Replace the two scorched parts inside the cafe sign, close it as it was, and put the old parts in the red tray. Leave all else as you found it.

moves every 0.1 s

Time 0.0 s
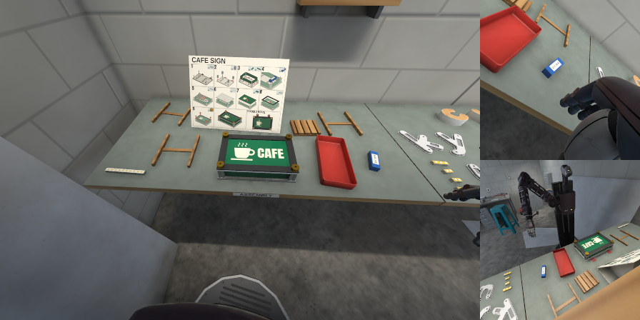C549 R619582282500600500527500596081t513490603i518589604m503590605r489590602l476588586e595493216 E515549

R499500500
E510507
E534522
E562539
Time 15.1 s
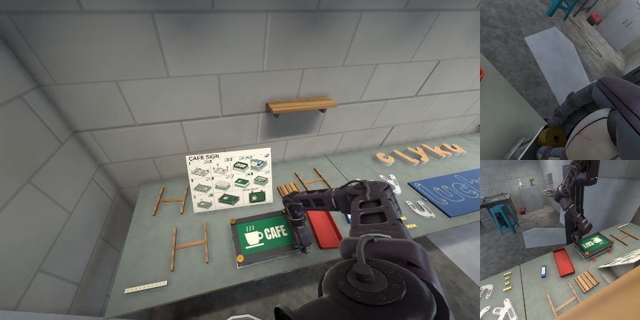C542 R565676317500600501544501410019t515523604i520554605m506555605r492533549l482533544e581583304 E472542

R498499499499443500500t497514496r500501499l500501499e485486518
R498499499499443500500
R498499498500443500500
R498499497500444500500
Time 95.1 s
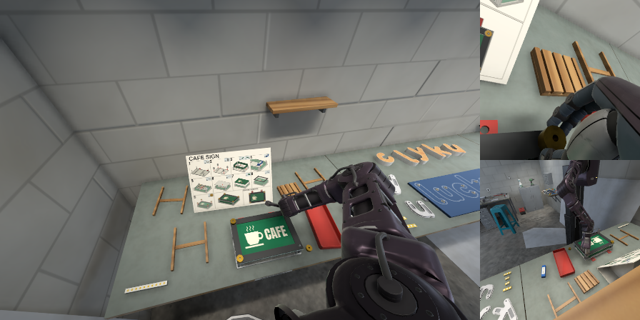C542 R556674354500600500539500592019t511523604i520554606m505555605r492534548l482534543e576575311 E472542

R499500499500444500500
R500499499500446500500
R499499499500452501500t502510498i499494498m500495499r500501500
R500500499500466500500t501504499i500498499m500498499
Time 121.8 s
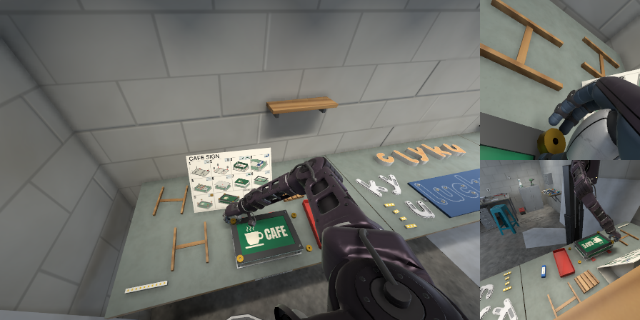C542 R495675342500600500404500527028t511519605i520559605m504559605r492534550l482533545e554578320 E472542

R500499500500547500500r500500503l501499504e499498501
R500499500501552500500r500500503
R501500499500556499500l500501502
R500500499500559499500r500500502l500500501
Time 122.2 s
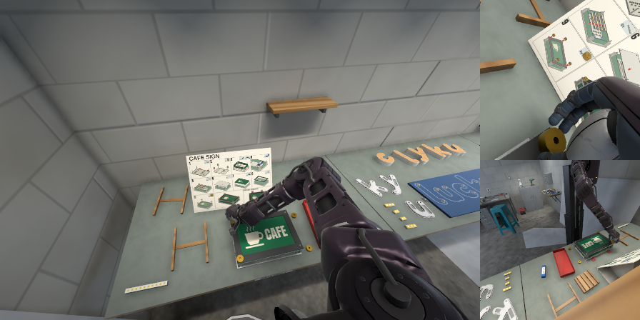C542 R495675342499600499448500586027t512519605i520559605m505559605r492534553l482532549e552580320 E472542

R500500499501560499500t501500500l500500501e478523494
R499500499501561499500e468519496
R499500500501562500500r500499501e461514497
R499500500500561500500e454506499
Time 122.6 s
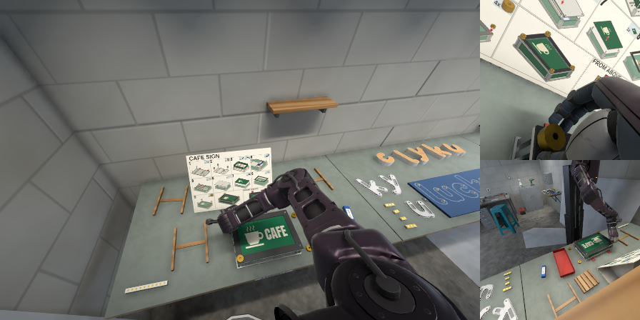C542 R496675342499600499534501594027t513519605i520559605m505559605r492534555l482532550e540588318 E472542

R499500500500561499500t500506500m500495500e448496500
R498499500501561499500e446491498
R497498500501552499500m500495500e456493496
R497497501501534500500t500500499m500495500
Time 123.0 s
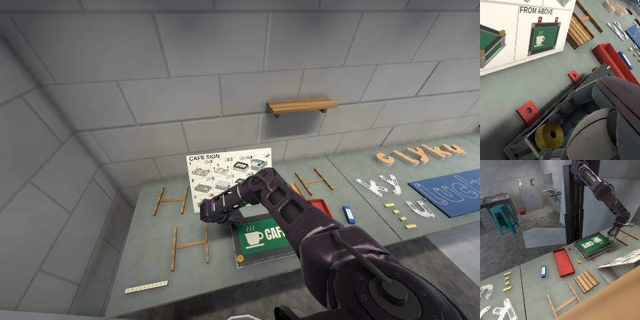C542 R496675341500600499593500537021t512523605i520559605m505555605r492534555l482532550e521586317 E472542

R498498502501516500500t501503499m500499499e488499497
R499499501500506500500t501508498i499496499m500495498r500500499
R499499500t502515497i499494499m500494497r500500497l501500498
Rt502516496i499493499m499492497
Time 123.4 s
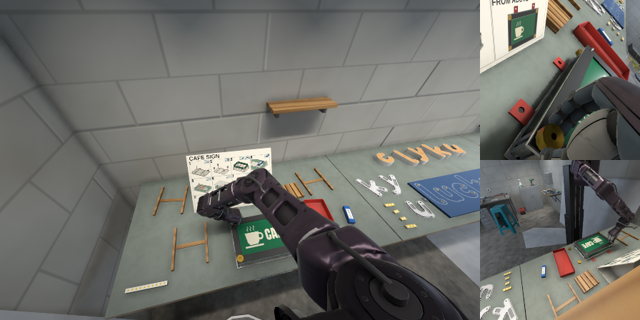C542 R496675341500600499597500523020t512524604i520558605m506555606r492534554l482532549e517586316 E472542

hold
Rt502512497i499494499r500500498l501500498
R500499500501497500500t502510497i500496499m500493497r500500498
R500499500501478500500t502512496i500495498r500500498l500500498e504489506
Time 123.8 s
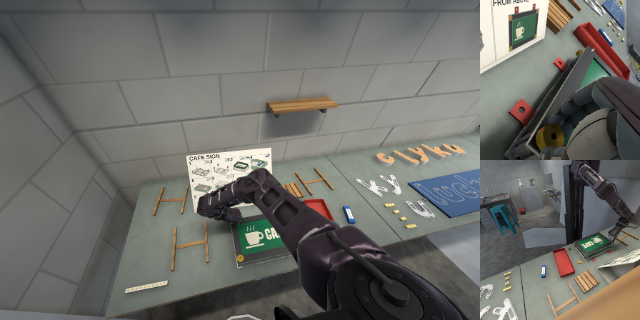C542 R496675342500600500597500524019t512525605i520557605m504555606r492533552l483532547e518586317 E472542

R500499500500456500500t502513496m500493497r500500498l500500498
R500500500500445500500t502515496i499494499m500492497r500500498
R500500499500441500500t502516495r500500498l500501498e537495509
R499500499499441500500e553506504
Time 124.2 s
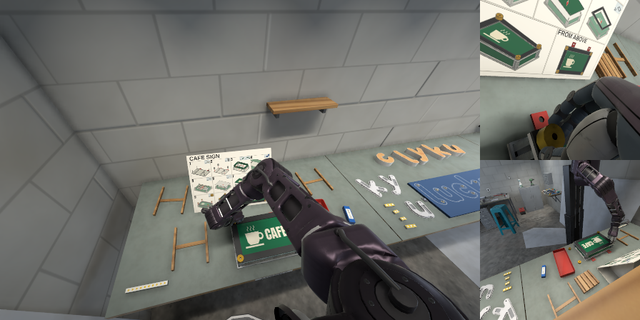C542 R496675342500600500557500582019t513525604i520557605m504554605r492533549l483533545e526581321 E472542

R498499500500440501500t501515495i499494498r499501499e559509499
R498499500500441501500l500501499e555505495
R498499499501440501500e548499495
R497499499501440501500r500501499e532488500
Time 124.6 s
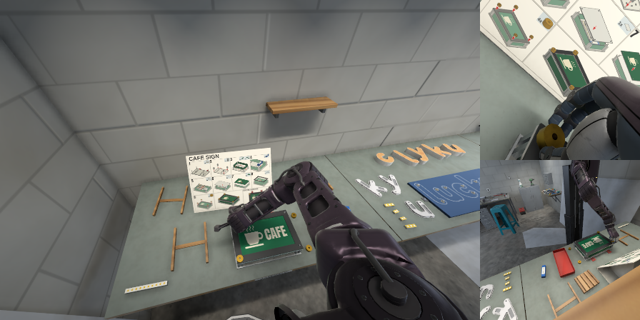C542 R495675342500600500475501597018t512525604i520557605m504554605r491534548l482534543e548583320 E472542

R497499499501441501500t501514496i499495499m501493497l500501499
R497499499500441500500t501515496m501492497r500501499
R497499498499442500500r500501499
R497499498499443500500t502516495
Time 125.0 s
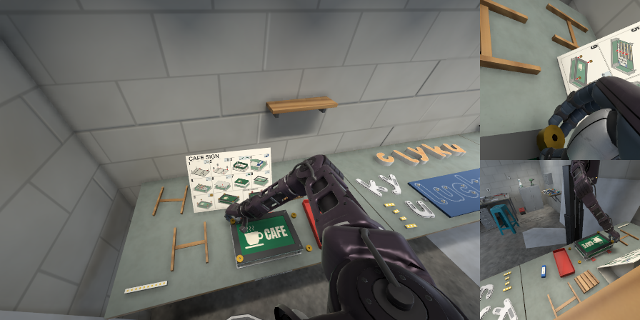C542 R495675342500600501410500544019t511524605i519556605m505554605r492535547l482535542e553577320 E472542

R498499497499445500500m500493497r500501500
R498500497500444500500
R498500497499443500500
R498500497499443500500
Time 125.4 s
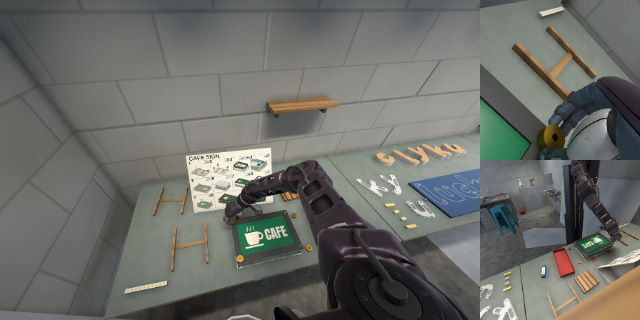C542 R496675342500600501407501463019t512524604i520556605m505554605r492536547l482535542e546583319 E472542

R498500497499444500500t501513497i500496499m500494498
R498499496499459500500t500505499i500498500m500498499
R498499496499480500500t500499500i500501500m500501500
R499500497500508500500t500497500i500503500m500503500
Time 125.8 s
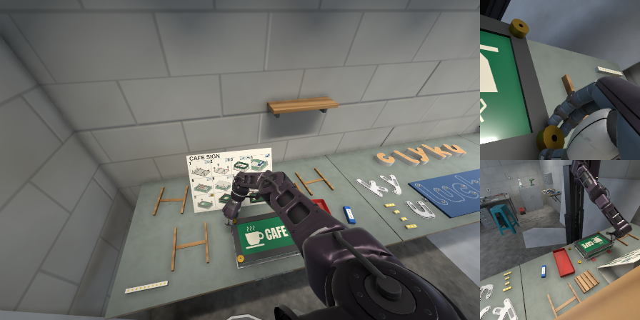C542 R496675342500600500442500419020t511523605i520556605m505554605r492536547l482535542e529590316 E472542

R499500497500533500500i500504500m500503500
R499499498500549500500i500501500
R498499499500557500500i500499500
R498499499500560500500m500501500
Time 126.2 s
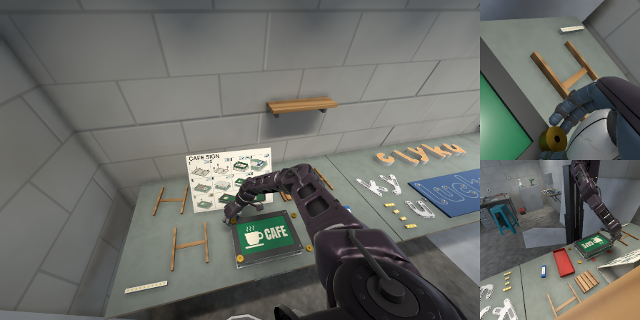C542 R496675342501600500411501455026t511520605i520559605m505558605r492536547l482535542e547583319 E472542

R498498499500557501500t500499500m500501500r500499501l500499501
R498498498500553501500t501499500r500499504l500499503
R498499499500549501500i500501500r500499503l500499502
R499500500501547501500l501499504e499498501
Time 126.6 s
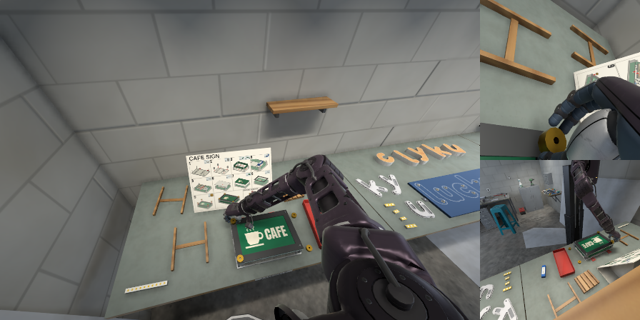C542 R495675342500600499409500540026t512520605i520558605m505559605r492535550l482534545e553577321 E472542

R499500500501550500500r500500502e503510495
R500500499500555499500l500500503
R501500499499558499500l500500501
R500500499500559499500r500500502l500500501e479521495
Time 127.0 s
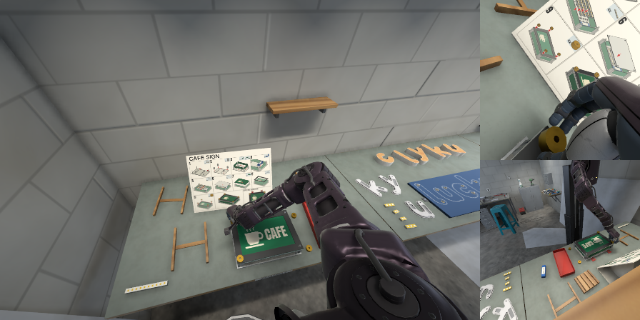C542 R495675342499600499463500593027t512519605i520559605m505559605r492535552l482533548e552583318 E472542

R499500499501561499500l500499502e468519497
R498500500501561499500e462516497
R499500499500560499500r500500502e455506499
R499500499500561500500t500506500i500496500m500495500r500499502e447495502
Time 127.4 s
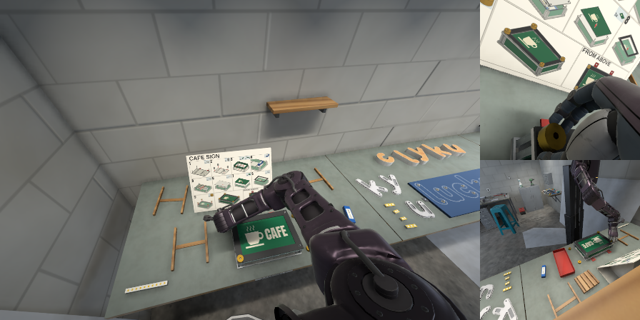C542 R496675341500600499548501588027t512519605i520559605m505559605r492535554l482532549e537589317 E472542

R499499500501561499500i500501500e445489501
R498498501501550499500t500506500m500495500e456491498
R497497501501531500500t501500500m500495500
R498498501501503500500t502504499i500498500m500499499e490492501
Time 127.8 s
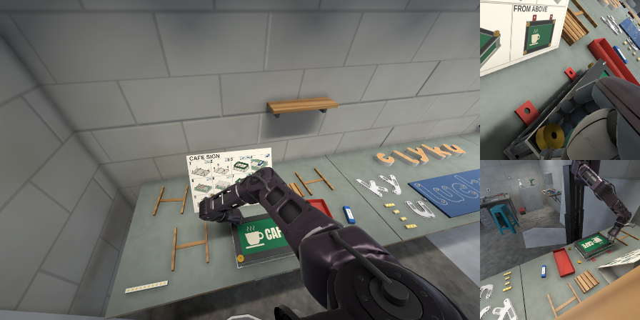C542 R496675341500600500593500536022t511523605i520560605m505555606r492534555l482532550e521586317 E472542

R499499500501471500500t502509497i499495499m500495497r500500498l501501499e502484507
R499499500500450500500t502515496i499492499m500493497l501501498
R500499500499444500500t501516495m500492497r500500497e529489510
R499499499500444500500l500500498e543499506
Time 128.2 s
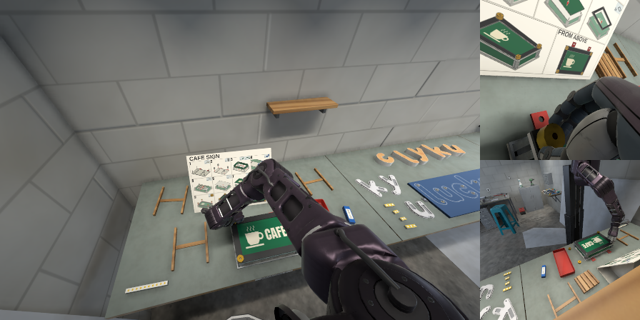C542 R496675342500600499557500582019t513524604i520557605m505555605r492534553l482533548e526580321 E472542

R498499499500444501500r500500498l500500498e552505501
R498499499500443501500t499512497i500495499r500500498e557507496
R498499500501443501500t499509498i500496499m500494498r500500498l501501498e551503494
R498499499501443501500r500500498e540496495
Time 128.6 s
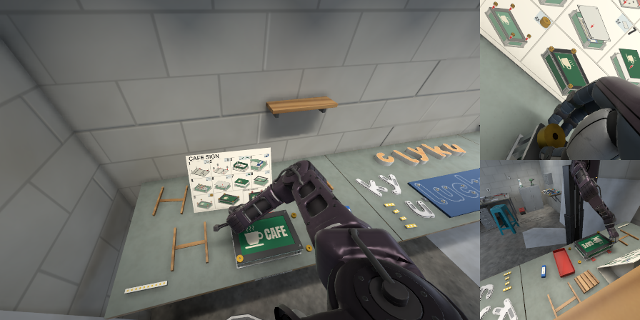C542 R495675342500600500478500598019t512524605i520557605m504555605r492534551l482534546e547582320 E472542

R497499499500443500500t501510497i499497499r500500498l500500498
R497499499500443500500t501512496m501493497r500500498l500500498
R498499498500443501500t502514496i499497499
R498498498500444501500t502516495i500497499m501493497r500501498l500501499
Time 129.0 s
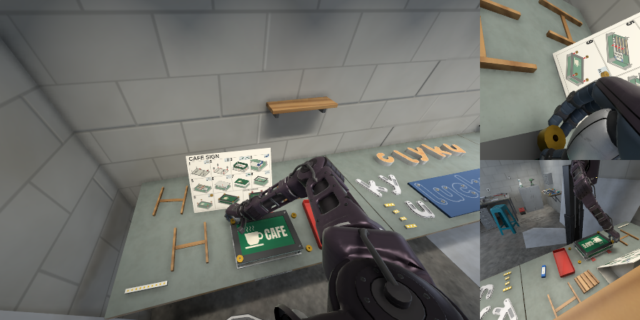C542 R495675342500600501419500558019t511523604i520556605m505554605r492534549l482534544e554578320 E472542

R498499498499445500500m500493497
R498499498499446500500e484512499
R498499497499445500500r499501499
R498499497500444500500
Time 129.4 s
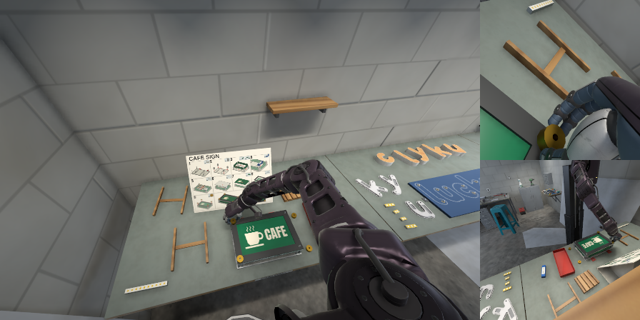C542 R496675342500600500404500472019t511524604i520556605m505555605r492535547l482535543e548582319 E472542

R498499497500443500500
R498498497499453500500t501508499i499498500m500496499
R498498496499471499500t500499500i500499500m500499500r501500500
R498499496500486499500t500498500i500502500m500502500
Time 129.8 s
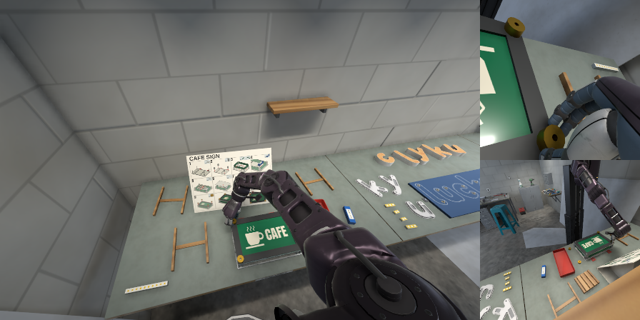C542 R496675342500600500441500419020t512522605i520556605m505555605r491535547l482535543e530589316 E472542

R499499497500495500500t500498500i500503500m500503500
Ri500502500m500503500
Ri500499500
Rt500501499
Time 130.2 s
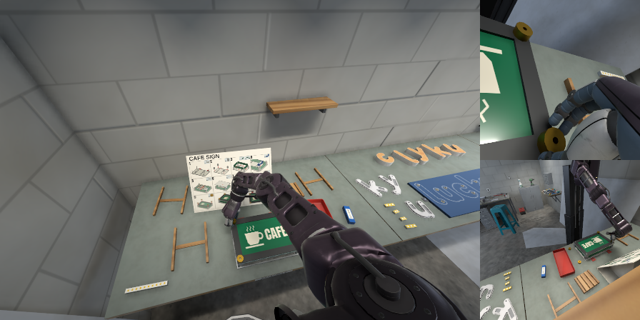C542 R496675342500600500445500416026t511520605i520558605m505557605r492535547l482535543e527591316 E472542

hold
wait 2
R498499498
hold
hold
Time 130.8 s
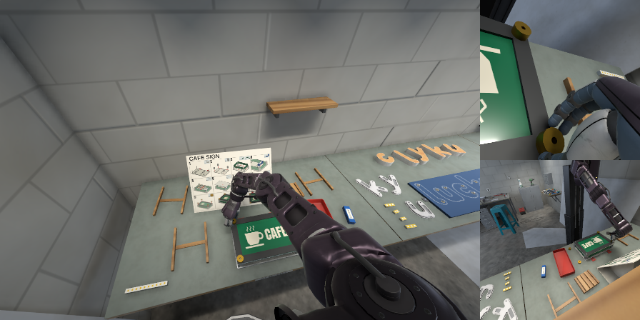C542 R495675341500600500445500417025t512519604i520557605m505558605r492535547l482535543e527590316 E472542

Rt500502500
R500500499500503500500
R500500499501520500500t499503500
R500500498501540500500
R500498498500551500500
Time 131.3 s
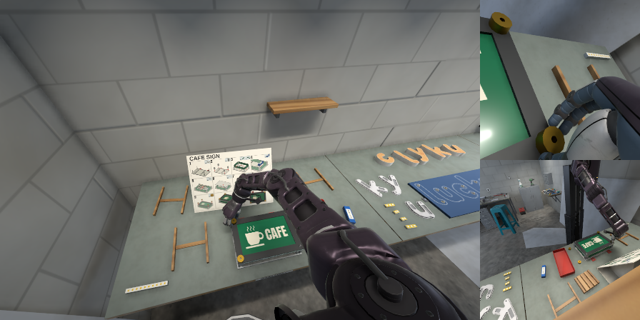C542 R496676342500600501423501436025t510520604i520557605m505558605r492535547l482535543e538586319 E472542

R500498498500555501500
R499498498500556501500
R499498498500557500500t502503500
R498499498500557500500
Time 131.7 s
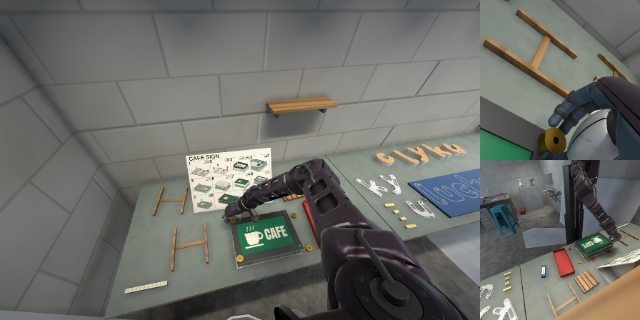C542 R495675342500600500401500511025t510520604i520557605m505558605r492535547l482535543e553579320 E472542

R499499499500557501500t502503499e503494502
R500499499500557501500e503507497
R501500499500557499500t502504499
R500500499500557499500
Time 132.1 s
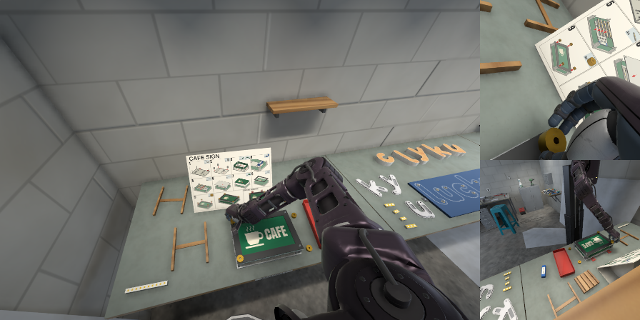C542 R495675342499600500434500575024t511521604i520557605m505558605r492535547l482535543e553580320 E472542

R500500499500556499500
R500501499500557499500e473519496
R499501499500557499500t500501500e465516497
R499500499500557499500t500499500e460511498
